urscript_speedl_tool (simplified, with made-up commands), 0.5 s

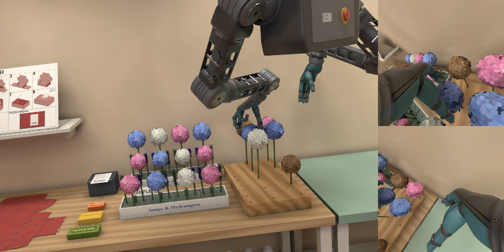R 487 277 1638, -19 83 -52, -20 48 85, 96, tips 15 -12 123, 21 106 124, 4 106 125, -13 107 122. L 217 374 1567, 0 100 -1, 81 0 -59, 94, tips 15 8 124, 24 -101 126, 6 -101 125, -10 -40 66. Base. Camera 617, -2 21 98, 99 11 0

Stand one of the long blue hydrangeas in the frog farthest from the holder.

right: speedl(in_tool([0.000, 0.000, 0.000, 0.00, 0.00, 0.00]), a=5)
right: rq_move(0)
right: set_thumb([0.000, 0.000, 0.000])
right: set_index([0.000, 0.000, 0.000])
right: set_middle([0.000, 0.000, 0.000])
right: set_ring([0.000, 0.000, 0.000])
left: speedl(in_tool([-0.001, -0.002, 0.058, 0.00, 0.00, 0.00]), a=5)
left: rq_move(7)
left: set_thumb([0.000, 0.000, 0.000])
left: set_index([0.000, 0.000, 0.000])
left: set_middle([0.000, 0.000, 0.000])
left: set_ring([0.000, 0.000, 0.000])
set_base([0.000, 0.000, 0.000])
